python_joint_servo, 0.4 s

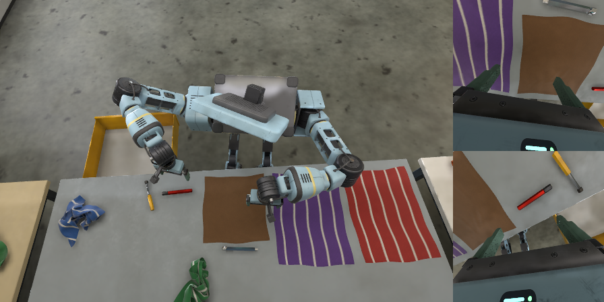R joints 21 126 30 121 126 -82 52, 403 -323 997, 3 0 -100, -16 -99 0, 110. L joints 142 22 -87 94 108 -98 75, 495 63 975, 0 0 -100, 0 -100 0, 110. Torso joints 296. Base. Camera 767 -11 2000, -44 -9 -89, -10 99 -5
right.servo_j([0.363, 2.199, 0.526, 2.115, 2.191, -1.425, 0.909])
right.gripper.move(0.110)
left.servo_j([2.482, 0.379, -1.522, 1.649, 1.880, -1.709, 1.301])
left.gripper.move(0.110)
torso.move(0.296)
base.move(0.000, 0.000, 0.000)

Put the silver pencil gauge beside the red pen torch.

right.servo_j([0.533, 2.119, 0.353, 2.121, 2.147, -1.452, 1.027])
left.servo_j([2.480, 0.378, -1.523, 1.650, 1.879, -1.708, 1.301])
torso.move(0.297)
